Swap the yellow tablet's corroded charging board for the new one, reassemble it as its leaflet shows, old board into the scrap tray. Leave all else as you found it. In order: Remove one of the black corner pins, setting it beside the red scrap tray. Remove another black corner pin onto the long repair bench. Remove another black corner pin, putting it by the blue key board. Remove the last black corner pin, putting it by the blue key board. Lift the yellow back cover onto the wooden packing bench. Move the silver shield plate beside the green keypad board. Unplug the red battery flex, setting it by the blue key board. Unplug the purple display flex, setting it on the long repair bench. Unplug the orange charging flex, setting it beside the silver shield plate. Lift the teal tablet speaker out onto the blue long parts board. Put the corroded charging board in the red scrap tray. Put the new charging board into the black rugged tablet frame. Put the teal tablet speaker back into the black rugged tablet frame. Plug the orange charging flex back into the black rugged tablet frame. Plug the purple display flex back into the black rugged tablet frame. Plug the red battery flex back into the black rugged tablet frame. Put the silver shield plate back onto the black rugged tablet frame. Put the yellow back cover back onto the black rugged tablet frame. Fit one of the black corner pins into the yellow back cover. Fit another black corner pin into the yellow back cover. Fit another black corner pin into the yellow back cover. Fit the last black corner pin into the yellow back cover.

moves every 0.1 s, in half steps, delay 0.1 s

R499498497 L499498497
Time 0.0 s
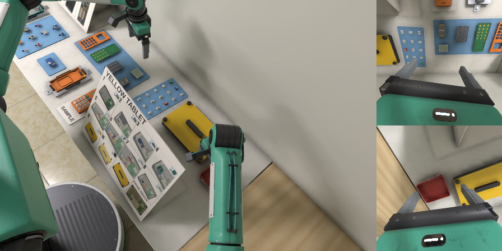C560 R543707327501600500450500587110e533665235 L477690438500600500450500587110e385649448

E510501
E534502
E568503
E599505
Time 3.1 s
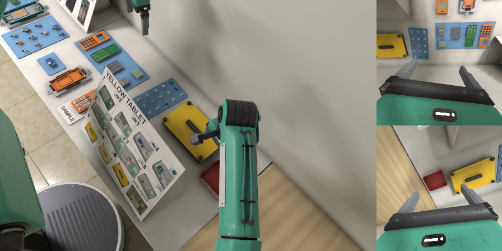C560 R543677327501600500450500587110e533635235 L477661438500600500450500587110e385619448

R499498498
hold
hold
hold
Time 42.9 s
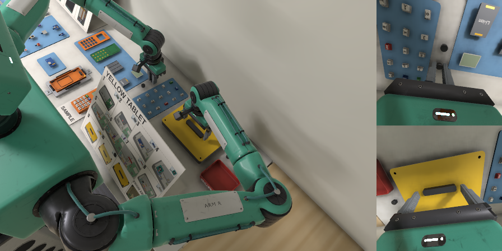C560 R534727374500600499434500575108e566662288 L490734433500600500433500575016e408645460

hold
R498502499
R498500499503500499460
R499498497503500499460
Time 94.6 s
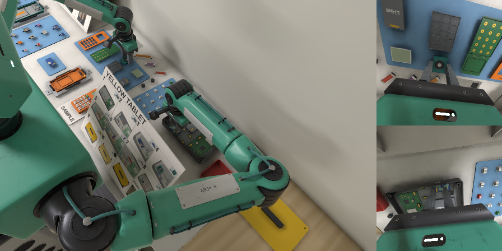C560 R515728374501600499434502575020e565654298 L460735461500600500433500574033e375644462

R504526498
R500524496
R499514497
R500508500
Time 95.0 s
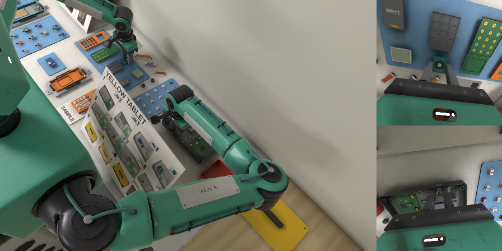C560 R516733373500600500433500575020e565657297 L460735461500600500433500574033e375644462

R500504500
hold
hold
R499498497499500502480
hold
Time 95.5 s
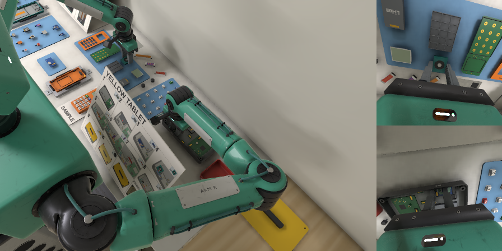C560 R515733373500600500433500575020e565657297 L460735461500600500433500574033e375644462

hold
R500500500
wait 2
L501498498
hold
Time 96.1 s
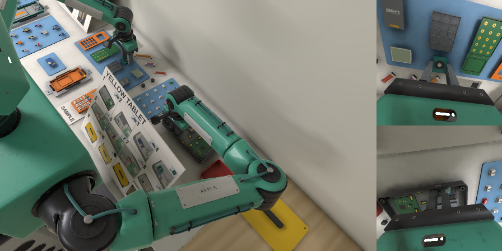C560 R515733373499600499433500575011e565657298 L460735461500600500433500574033e375644462

R501500498503500499500
hold
L499498497500500500510
R501486498
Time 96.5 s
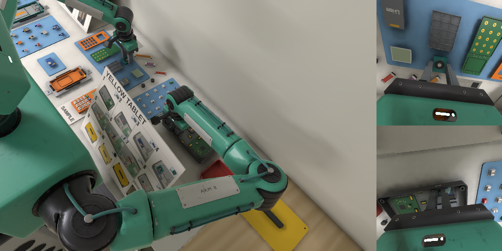C560 R515733373500600500433500575011e565657297 L460735461500600500433500574043e375644462

R501468498
R511450486 L499490497
R524440468 L498476496
R543454444 L487456494
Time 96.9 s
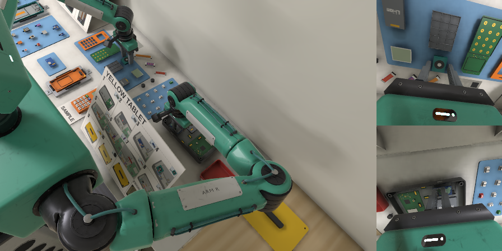C560 R518724371500600500433500575011e567652292 L460733461500600500433500574043e374643462

R561478427e520476409 L472440492500502500477
R568494415 L446448489
R568498415 L420470485
R567500416 L405488483
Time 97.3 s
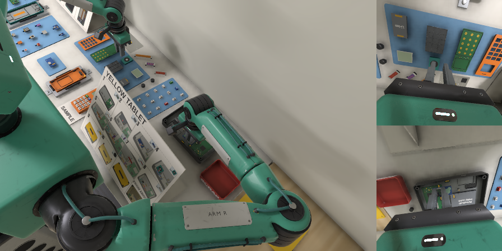C560 R532721354500600501433499574011e570649270 L449723459500600500434501575020e360641459

R568500415 L398496483
R567500416 L399498481
R569500416e484490402 L397500480
R566500418499502502500e481484411 L399498481
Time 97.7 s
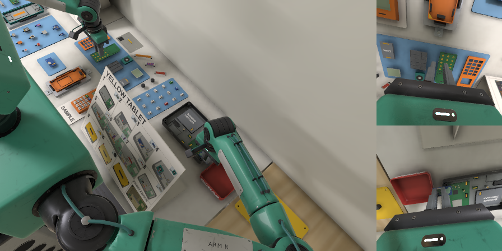C560 R547721336500600500433499575011e568647247 L428723456501600499434501575020e338643449

R562500425e479488419 L399498481502500501500
R544508447e483502443 L402498481
R523518470e491508476 L401500482
R511518486 L398500483
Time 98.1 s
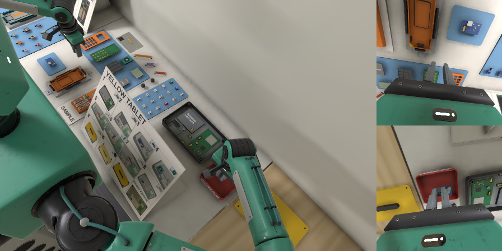C560 R556723324499600500434499575011e564647234 L406723452501600500434500575020e317646434

R503508495 L398500483499502502500e420516408
L405502483e433516410
L419508484e447510421
L443518489e468506448
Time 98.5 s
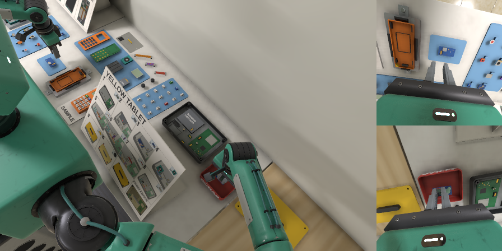C560 R557725323499600500434499575011e564647233 L386724448501600500435500576020e302648414

L473530495e490498485
L494524499e501498503
Le501498505
hold
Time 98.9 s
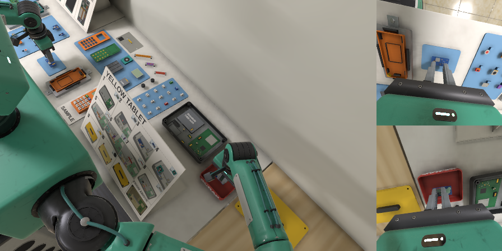C560 R557725324499600500434499575011e564647233 L383728448500600500435500576020e301648412

L498500496
hold
hold
hold
hold
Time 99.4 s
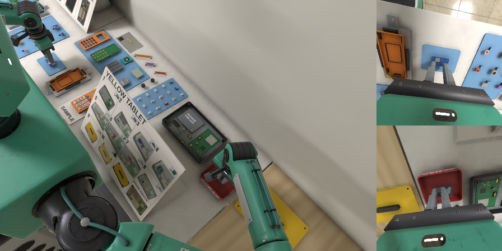C560 R557725324499600500434499575011e564648233 L382729448500600500435500576020e301648412

hold
hold
hold
L499496497
L500496496
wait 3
